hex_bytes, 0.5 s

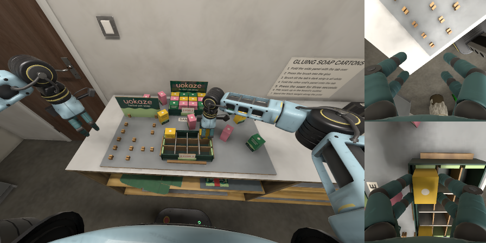R 119 519 359, 0 100 0, -2 0 -100, 37, tips 19 -26 131, 19 27 132, -19 27 132, -19 -27 131. L -371 375 293, 1 100 0, 73 -1 -69, 58, tips 18 37 131, 19 -37 131, -19 -37 131, -19 37 131. Base. Head 3 50. Camera 614, 0 77 64, 100 0 0

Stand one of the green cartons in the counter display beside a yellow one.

8FA8215B580580495C75A80076080280088780480088980180076E80280080080080080080079B800800800800800800800800800800800800800800800800800
